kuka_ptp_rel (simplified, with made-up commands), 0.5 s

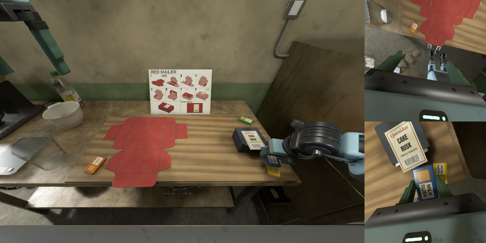R joints 103 78 -100 132 -117 74 -110, 398 -358 998, 37 -7 -93, -20 -98 0, 49. L joints -1 142 36 95 141 -95 31, 379 302 1345, 0 0 -100, 0 -100 0, 110. Torso joints 497. Base. Head 0 42. Camera 125 -1 1428, 74 0 -67, 0 -100 0

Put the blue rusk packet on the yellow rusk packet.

R: PTP_REL {A1 -3.87, A2 1.04, A3 -9.28, A4 -5.94, A5 -9.77, A6 -8.91, A7 7.03}
R: GRIP(44.0)
L: PTP_REL {A1 0.32, A2 -0.05, A3 0.05, A4 0.11, A5 0.04, A6 -0.10, A7 0.10}
